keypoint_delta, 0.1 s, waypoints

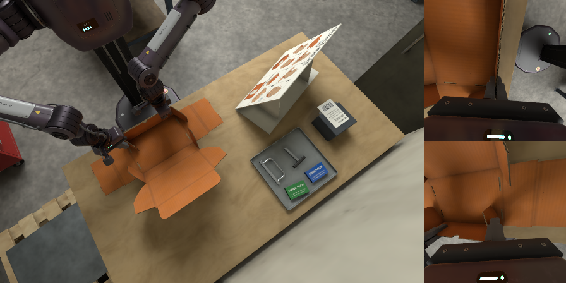R -342 833 265, 21 97 14, -80 26 -54, 0. L -202 860 414, 1 100 0, -56 0 83, 3. Base. Camera 1786, 1 95 32, 100 -1 0

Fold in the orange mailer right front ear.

R462477457496502499496501499 L500503500501500497495500505 B500500500
